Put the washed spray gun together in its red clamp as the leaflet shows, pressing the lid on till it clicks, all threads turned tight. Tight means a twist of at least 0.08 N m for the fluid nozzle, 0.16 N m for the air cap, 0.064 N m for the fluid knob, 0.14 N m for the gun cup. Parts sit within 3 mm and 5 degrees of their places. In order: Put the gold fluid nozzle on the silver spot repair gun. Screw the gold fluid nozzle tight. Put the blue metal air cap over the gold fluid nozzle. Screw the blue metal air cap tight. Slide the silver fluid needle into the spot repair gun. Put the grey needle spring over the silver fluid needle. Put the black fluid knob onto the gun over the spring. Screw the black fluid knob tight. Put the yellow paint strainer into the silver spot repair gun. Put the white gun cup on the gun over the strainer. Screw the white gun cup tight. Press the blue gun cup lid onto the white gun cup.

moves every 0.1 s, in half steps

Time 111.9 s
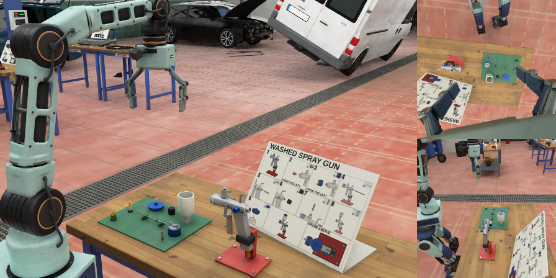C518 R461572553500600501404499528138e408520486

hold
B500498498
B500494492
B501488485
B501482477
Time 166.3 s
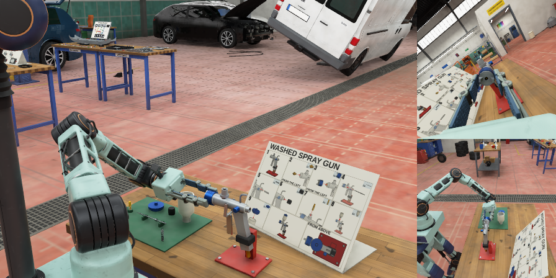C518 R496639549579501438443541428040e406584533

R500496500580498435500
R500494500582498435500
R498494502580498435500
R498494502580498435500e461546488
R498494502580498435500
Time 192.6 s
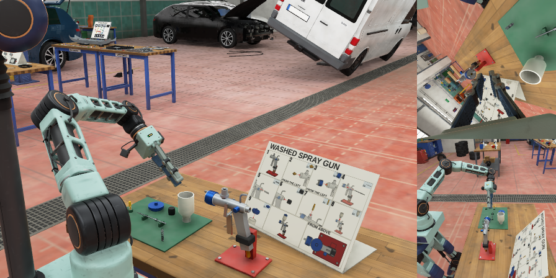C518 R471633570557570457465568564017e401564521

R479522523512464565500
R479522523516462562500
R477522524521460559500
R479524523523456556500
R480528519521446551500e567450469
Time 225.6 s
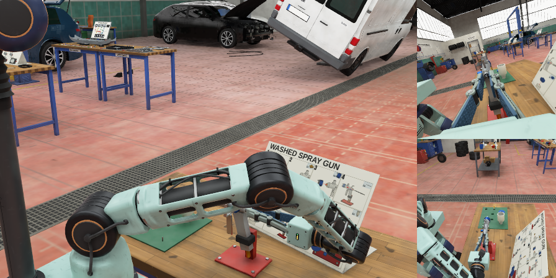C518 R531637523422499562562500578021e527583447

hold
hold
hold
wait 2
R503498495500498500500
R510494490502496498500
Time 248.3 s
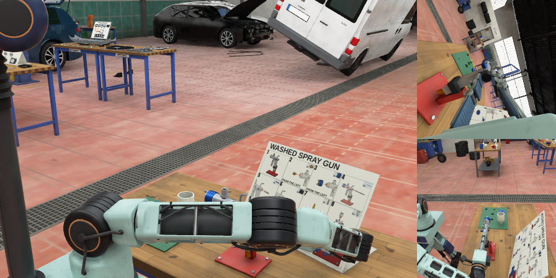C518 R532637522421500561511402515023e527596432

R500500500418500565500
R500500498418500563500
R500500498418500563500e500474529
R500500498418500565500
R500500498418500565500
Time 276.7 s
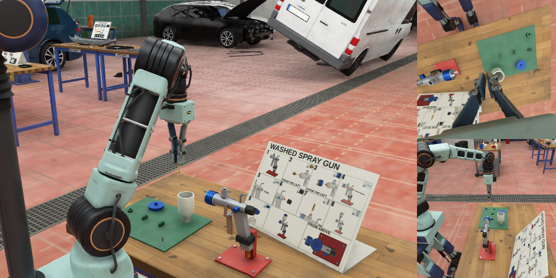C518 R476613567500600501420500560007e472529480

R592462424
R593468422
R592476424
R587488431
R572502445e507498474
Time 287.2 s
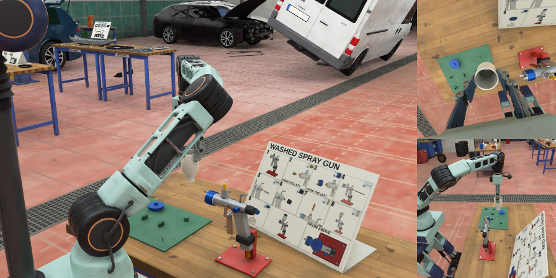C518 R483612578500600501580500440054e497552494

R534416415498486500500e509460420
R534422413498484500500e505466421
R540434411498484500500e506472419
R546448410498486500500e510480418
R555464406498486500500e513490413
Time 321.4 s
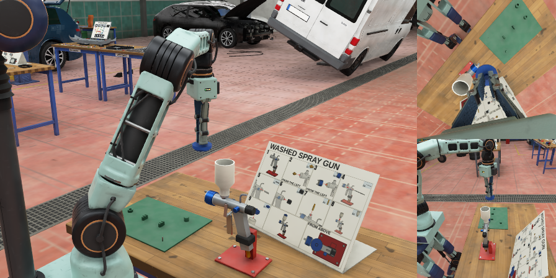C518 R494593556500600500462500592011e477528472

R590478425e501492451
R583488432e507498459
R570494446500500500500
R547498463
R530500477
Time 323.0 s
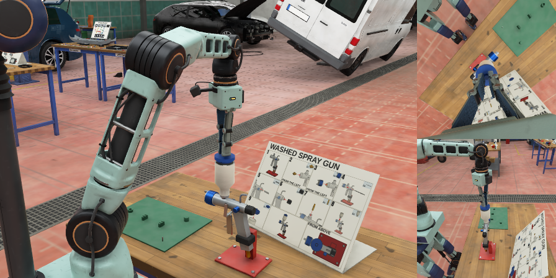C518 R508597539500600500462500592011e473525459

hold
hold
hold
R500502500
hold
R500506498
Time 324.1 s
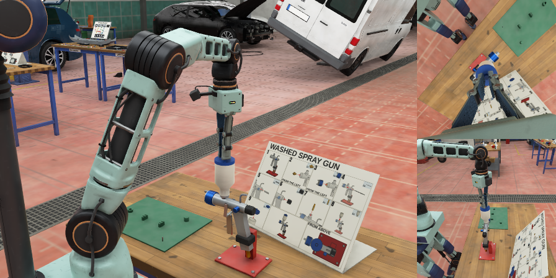C518 R508599539501600500462500592011e473525459

R500520500
R500500502500500500500
R500500500
hold
hold
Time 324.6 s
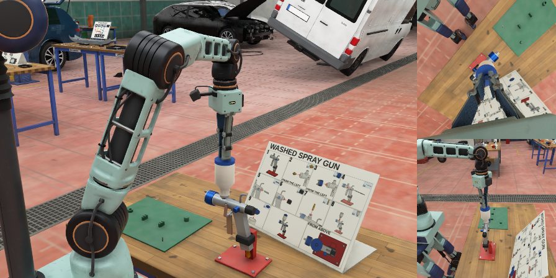C518 R508599539501600500462500592011e472525459

hold
hold
R500498500
R500496500498500502500
hold
R500496500500500500500
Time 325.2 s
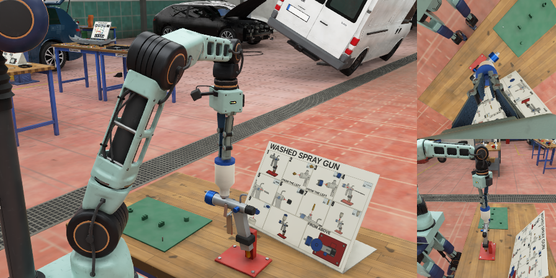C518 R508599539499600500462500592011e473525459

hold
hold
R500500500
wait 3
R500500500500500500522
hold
hold
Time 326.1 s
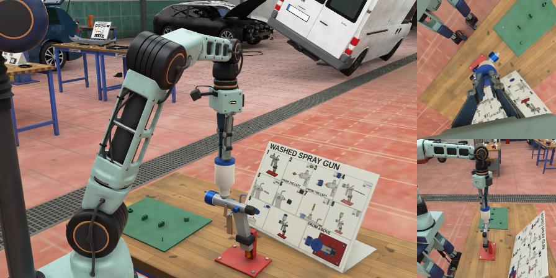C518 R508599539500600500462500592019e473525459

hold
hold
hold
R500496500
R500486500
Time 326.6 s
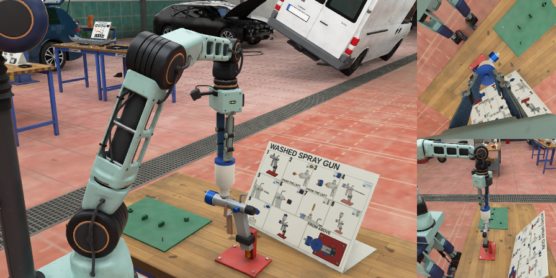C518 R508599539500600500462500592033e473525459

R498470498
R490454494
R479442490
R464438485
R457444483
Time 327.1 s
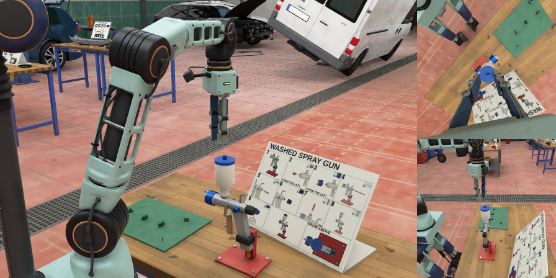C518 R503585537500600500462500592033e466522459

R464458484
R477476491
R491490496
hold
hold
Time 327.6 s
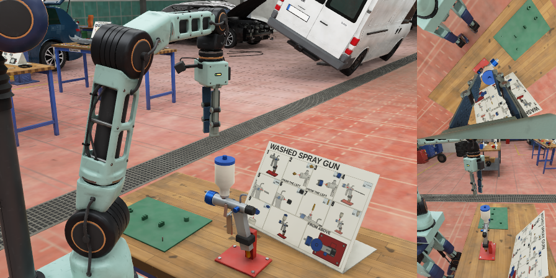C518 R499580535500600500462500592033e458520458

hold
hold
hold
hold
hold
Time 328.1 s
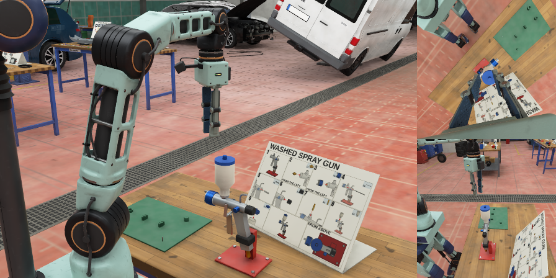C518 R499580535500600500462500592033e458520458

hold
hold
hold
hold
hold
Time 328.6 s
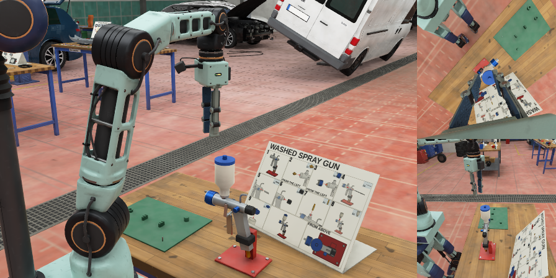C518 R499580535500600500462500592033e458520458

done
